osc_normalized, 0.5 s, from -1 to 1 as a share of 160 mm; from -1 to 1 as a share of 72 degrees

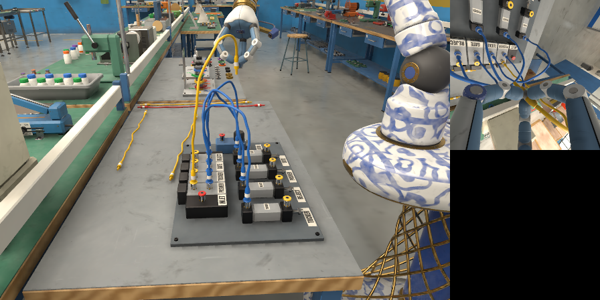R 504 -64 1138, 17 61 -78, 22 74 63, 9, tips 0 -12 131, 11 6 132, -12 7 132. Base. Camera 579 741 1309, -5 -89 -45, -100 6 -1

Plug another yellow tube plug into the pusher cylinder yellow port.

[-0.583, -0.068, -0.404, 0.068, 0.123, -0.059, 1.00, 0.000, 0.000, 0.000, 0.000, 0.000, 0.000, 0.000, 0.000, 0.000, 0.000, 0.000, 0.000]
